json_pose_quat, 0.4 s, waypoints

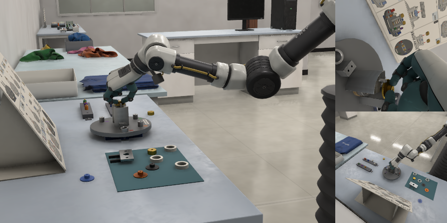R 581 -555 96, 2 -53 -85, 100 5 0, 2, tips 17 34 106, 18 57 108, 6 45 64, -10 43 57, -22 41 52. Base. Camera 746 770 407, -23 -94 -25, -97 24 -2
{"arm": {"position": [0.581, -0.555, 0.096], "rotation": [0.199, 0.663, 0.695, -0.192], "gripper": 0.002, "thumb": [0.017, 0.034, 0.106], "index": [0.018, 0.057, 0.108], "middle": [0.006, 0.045, 0.064], "ring": [-0.010, 0.043, 0.057], "little": [-0.022, 0.041, 0.052]}, "base": [0.000, 0.000, 0.000]}

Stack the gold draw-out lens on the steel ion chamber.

{"arm": {"position": [0.581, -0.556, 0.090], "gripper": 0.000, "thumb": [0.017, 0.037, 0.105], "index": [0.019, 0.054, 0.106], "little": [-0.021, 0.041, 0.052]}}
